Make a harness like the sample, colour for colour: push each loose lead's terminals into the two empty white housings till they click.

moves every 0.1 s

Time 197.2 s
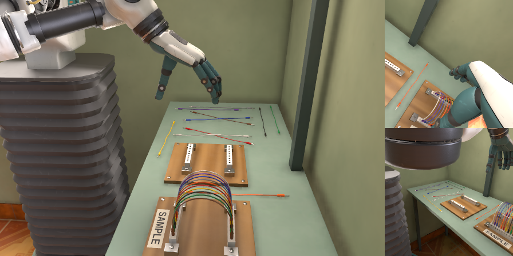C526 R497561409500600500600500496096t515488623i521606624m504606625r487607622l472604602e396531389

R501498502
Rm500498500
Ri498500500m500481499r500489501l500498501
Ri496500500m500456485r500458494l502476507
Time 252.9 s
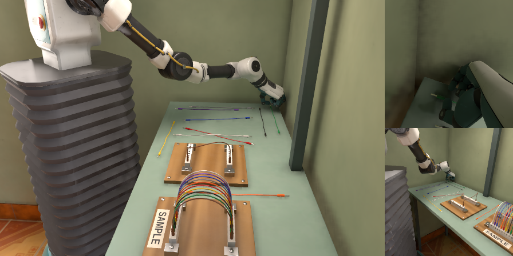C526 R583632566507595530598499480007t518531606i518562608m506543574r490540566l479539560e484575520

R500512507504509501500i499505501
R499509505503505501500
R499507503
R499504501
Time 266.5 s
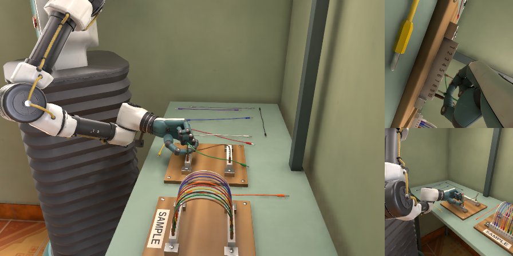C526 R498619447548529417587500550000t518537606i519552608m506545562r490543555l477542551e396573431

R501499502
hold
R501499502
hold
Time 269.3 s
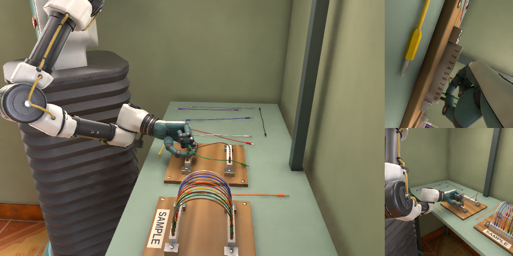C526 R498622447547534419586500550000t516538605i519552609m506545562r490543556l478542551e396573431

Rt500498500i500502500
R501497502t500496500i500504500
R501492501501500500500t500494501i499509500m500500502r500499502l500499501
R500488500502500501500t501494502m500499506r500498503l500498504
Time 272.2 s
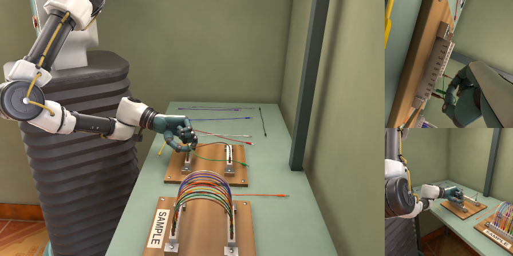C526 R498617447547536419586500550000t517541606i519550608m507544568r491540560l479540554e396571428

R500507500t504522484i505480482m500500497r500501497l500500498
R500509499500501500500t505524482i506478480m500500497l500501498
R500511498m500500497
R500512498m500501498r499501499l500501499
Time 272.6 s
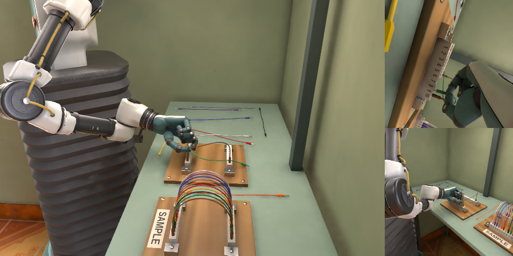C526 R498618447547535419586499550000t517541606i519550608m507544564r491541557l479541552e396571429

R499513498t505523482
R499512498r499501499l500500499
Rr500502499
hold
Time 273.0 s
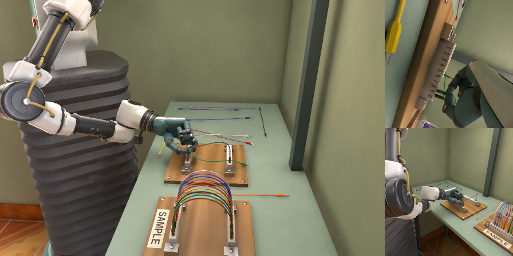C526 R498619447547535419586499550000t517541606i519550608m507545563r490542556l478542551e396572429

hold
R500504500t504521485i505481483m500500501r500500501l500500501
R500500500t502509493i502492492m500500502r500499502l501499503
R500497501t501495500i499507498m499499506r500499505l501498507
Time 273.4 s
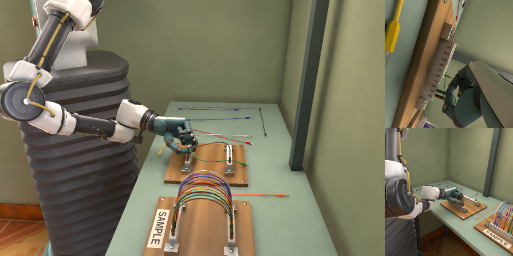C526 R498619447547536419587500550000t517541605i519551607m507545564r490542557l478541553e396571429

R499494503t500489501i498513500m499499506r500498505l500498505
R496490509t500488502i498513501
R493488515t500492501i499508501m500500502r500500502l500500502
R494486519501502499500t501498500i500502500m500500502r500500502
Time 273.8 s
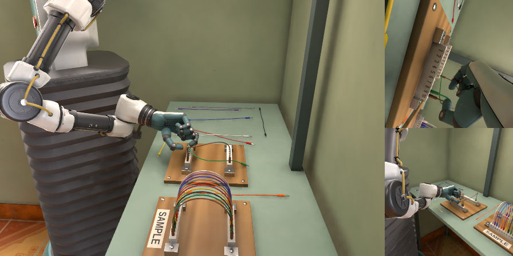C526 R496616450546536419587500550010t517529607i518564608m506544570r490541562l478539558e393572432

R498484520503503498500t500501500m500500502r500500502l501500502
R506485519505506498500t500501500i500499500m500500502r500500502
R513488516508509497500m500500502r500500502
R520493514510511496500m500500502
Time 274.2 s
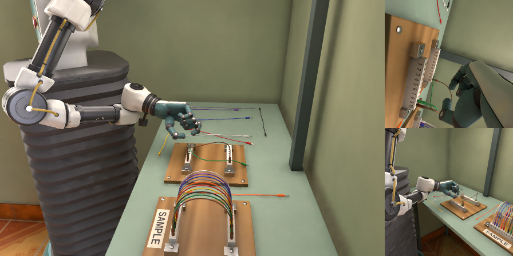C526 R498611457540542418591492540008t517530607i518564608m506544572r490541565l479539559e391580444

R525497513512512496500m500500502r500499501
R529501512512513497500m500500502r500499501
R531503510511514499500
R533507504508514501500
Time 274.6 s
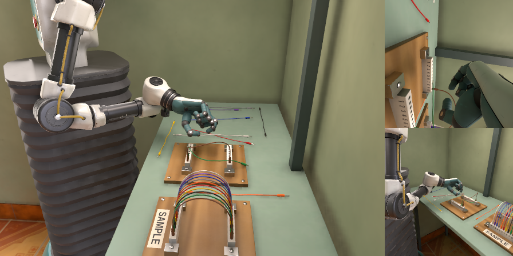C526 R510612461526554420597484520008t517531607i518564608m506544574r490540566l479539559e403590455

R534510498505515503500
R535510492502516505500
R534508488501517507500
R532504485500518508500
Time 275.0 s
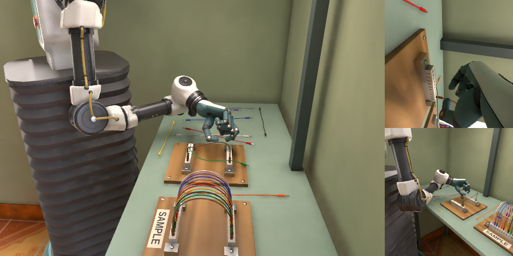C526 R523617457502557418600492497008t517531607i518564608m506544574r490540566l479539559e424596461

R528500485500517507500
R522496487500514506500
R515494490501511505500
R508495495
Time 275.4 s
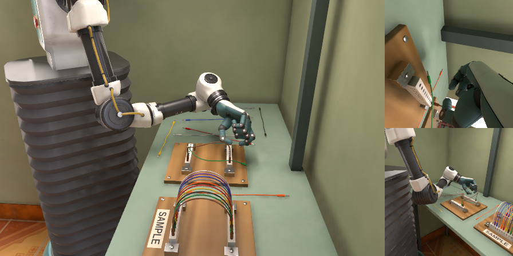C526 R531616451482557420598500478008t517531607i518564608m506544574r490540566l479539559e442595463

R502497499500502500500
R499499501
hold
R499499501500500500500
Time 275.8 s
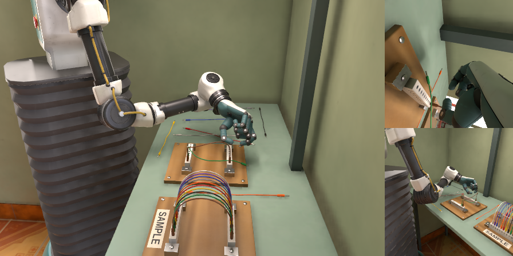C526 R531616451482557420597500478008t517531607i518564608m506544574r490540566l479539559e444594464

R500499498502501498500
R501499493505503494500
R502499488508505490500
R502499486510507488500
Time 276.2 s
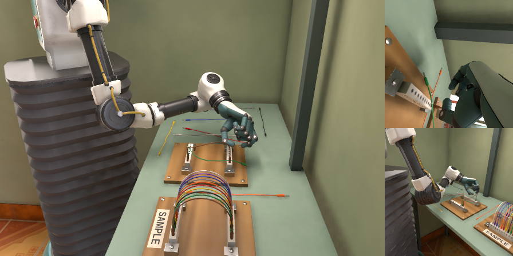C526 R532617448484565426596493472008t517531607i518564608m506544574r490540566l479539559e444593459

R502498486512508487500
R502496487513508486500
R503495488513508486500
R503495490513508487500
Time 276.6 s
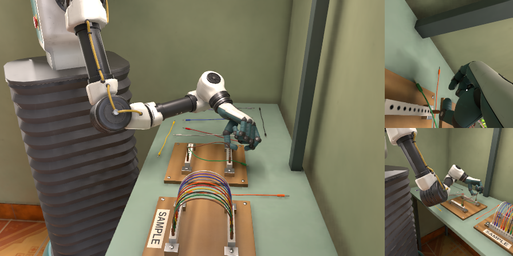C526 R533616443490580441589481459008t517531607i518564608m506544574r490540566l479539559e444589448

R502495491513508488500
R502494493514508488500
R502493495514509488500
R502493497514509489500
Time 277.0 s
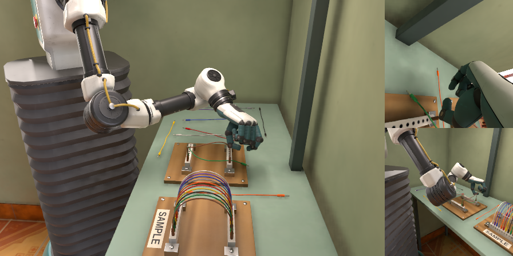C526 R534615441499591459580476445008t517531607i518564608m506544574r490540566l479539559e444582437

R501493499514509490500
R500492500515510490500
R499492502515511491500
R498493504515511492500
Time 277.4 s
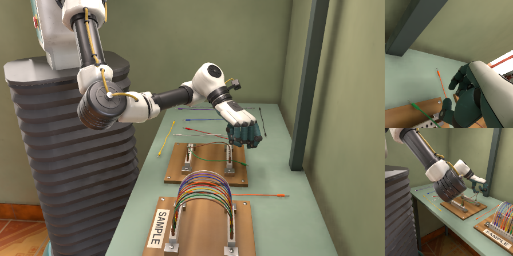C526 R535613441506597476570478432008t517531607i518564608m506544574r490540566l479539559e446574427

R496494506515511493500
R495494508515512494500
R493494509515513495500
R491495510514514496500
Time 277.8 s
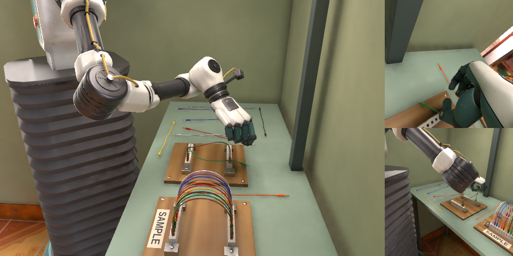C526 R532611445513599497553490416008t517531607i518564608m506544574r490540566l479539559e449562418

R490497510512513497500
R491498509510511499500
R493498507506508500500
hold
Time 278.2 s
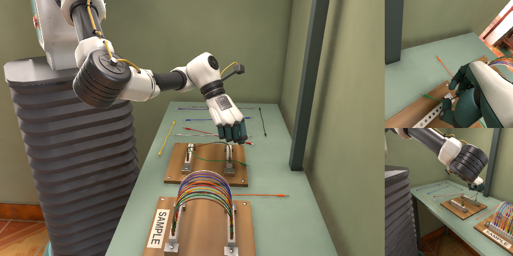C526 R529611448515599507541500409008t517531607i518564608m506544574r490540566l479539559e452553413

hold
hold
R510499491496501501500
R519499481493502503500
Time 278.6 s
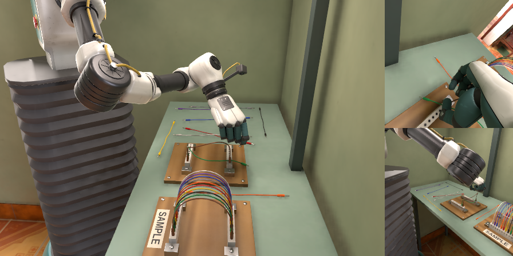C526 R531611446514599504540498408008t517531607i518564608m506544574r490540566l479539559e452556415

R523502478491502507500
R521506482491502511500
R515511493493501515500
R510514503495499518500
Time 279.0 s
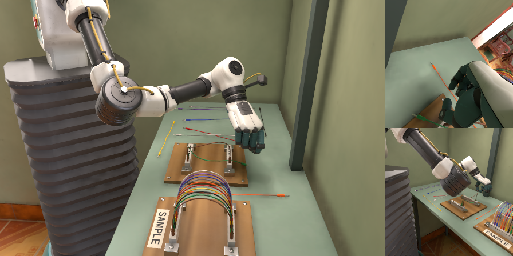C526 R539614439497600493539495408008t517531607i518564608m506544574r490540566l479539559e455572429

R506514513498497519500
R503514520500496518500
R500514522501496515500
R498516519501496512500
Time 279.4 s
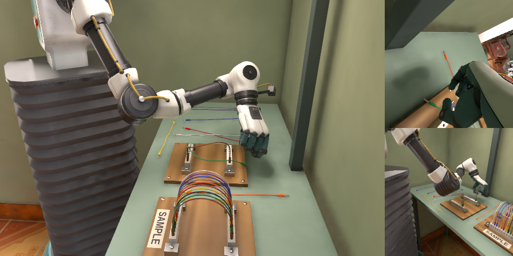C526 R539620445476597493543504410008t517531607i518564608m506544574r490540566l479539559e463582448

R495517512501497508500
R494519506500498504500
R493518502
R494515500500500500500
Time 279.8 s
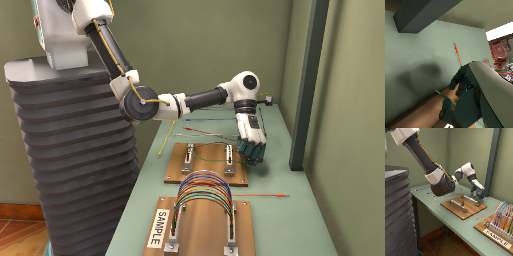C526 R537628448468594492545508411008t517531607i518564608m506544574r490540566l479539559e462585455

R495510500
R496507500
hold
hold
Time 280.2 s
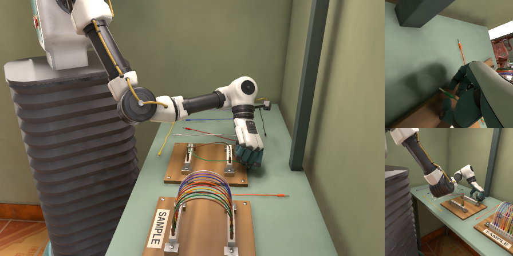C526 R536631448468595493545508411008t517531607i518564608m506544574r490540566l479539559e461586455

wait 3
R498498500
hold
R499498500
hold
hold
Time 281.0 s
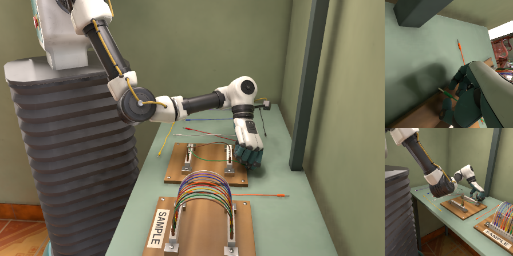C526 R536631448468595493545508411008t517531607i518564608m506544574r490540566l479539559e461586454

Rt500505500i500495500
hold
Ri501495500
Ri501495500
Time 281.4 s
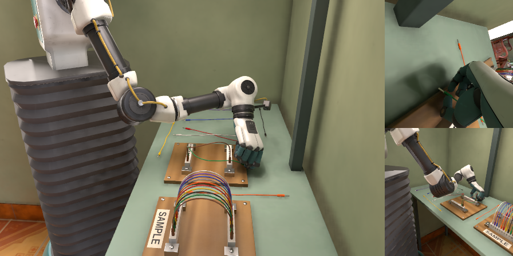C526 R536631448468595493545508411001t518535607i518559608m506544574r490540566l479539559e461586454

Ri501495500
Rt500496500i500495500
Ri500495500
Rt501505497i501495497m500500499r500500499
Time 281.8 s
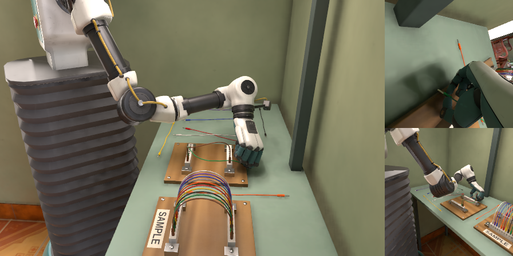C526 R536631448468595493545508411001t517533607i519553608m506544574r490540566l479539559e461586454

Rt500504500i500497500m500500501r499500500
Rt500504500i500499500m500500501
R499496500t500505497i501493496m500500499
R499493500t502514491i504485488m500500497r500500497l500500498
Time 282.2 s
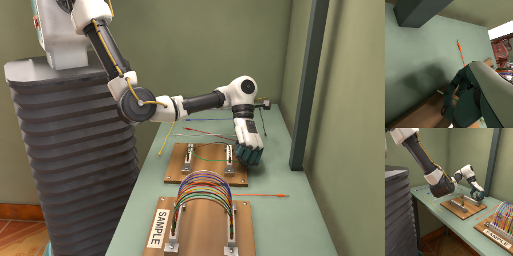C526 R535630448468595493545508411000t518536606i519552608m506543574r489540566l479539559e461586454

R499490500t503521484i505479481m500500497l501500497
R499487501t503521485m500500497
R499488501t503523485i506478481m500500497r500500497l501501498
Rm500500497l501500498
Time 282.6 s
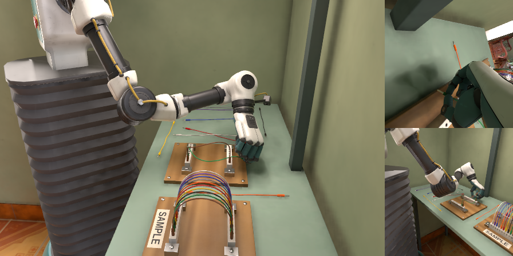C526 R535627448468595493545508411000t518537606i519551608m506543570r490540562l479540556e461585453

Ri506477480m500500497r500500497l500500498
Rm500500497r500501497l500500498
hold
Rm500500497r500501497l500501498
hold
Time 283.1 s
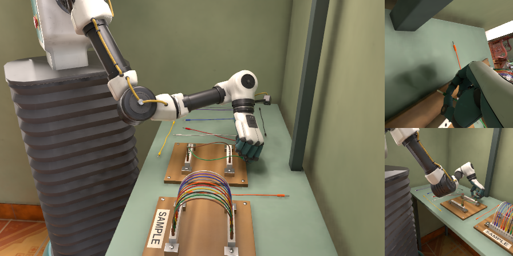C526 R535627448468595493545508411000t518537606i519551608m507544565r490541558l478540553e461585453

R499497501
R499493501499498500500m500501498r500501499l500501499
R499487500497496500500
R499485500495493500500
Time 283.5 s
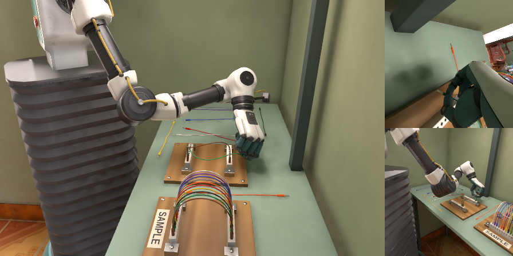C526 R535624448469594489549506413000t518537606i519551608m507545563r490542557l478542552e461585452

R498486501493490500500i506478479r500501499
R497488502491487500500
R496490503490485500500
R496491503489485501500
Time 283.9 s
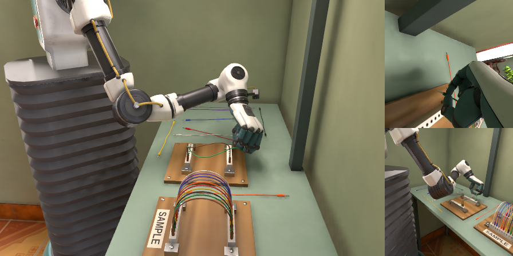C526 R535619448472592472564496423000t518537606i519551608m507545563r490542556l478542551e458587453

R496491503488485501500
R495490503487486502500
R495489503487486502500
R494488503487487502500
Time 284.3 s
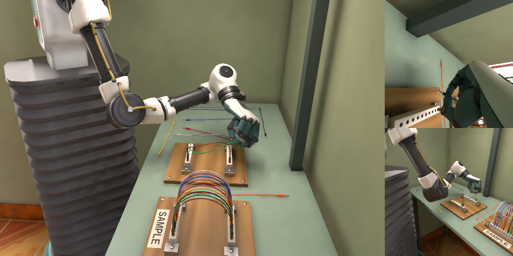C526 R533616448477585453577486437000t518537606i519551608m507545563r490542556l478542551e452590456

R494488503486487503500
R493490503486488504500
R493493502486489505500
R494496500486489507500
